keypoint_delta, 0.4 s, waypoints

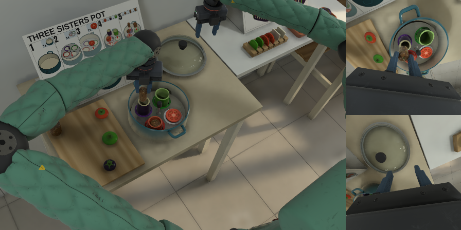R 227 956 1020, 0 100 0, 95 0 30, 58. L -1 959 732, 0 100 0, 100 0 3, 27. Base. Camera 1917, 9 83 55, 99 -10 0

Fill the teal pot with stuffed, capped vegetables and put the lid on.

R500500500499500499499500499 L503507505497500500506500501 B500500500
